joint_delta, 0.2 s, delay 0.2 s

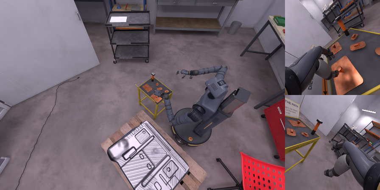R joints 82 87 -97 131 24 -37 69, 503 -302 654, 40 10 -91, 90 15 41, 78, tips 15 0 124, 23 93 126, 6 93 125, -10 40 66, -22 39 60. L joints 20 12 -19 117 8 -78 14, 570 120 595, 30 -6 -95, -93 20 -30, 46, tips 15 -16 124, 24 -77 125, 6 -77 125, -10 -40 66, -21 -39 59. Torso joints 358. Base. Camera 121 878 1902, 38 -40 -84, -75 -66 -2

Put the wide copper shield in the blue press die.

R500500500500500500500501t500500500i500500500m500500500r500500500l500500500 L495501499497498509500501t500500500i500500500m500499500r500500500l500500500 B500500500
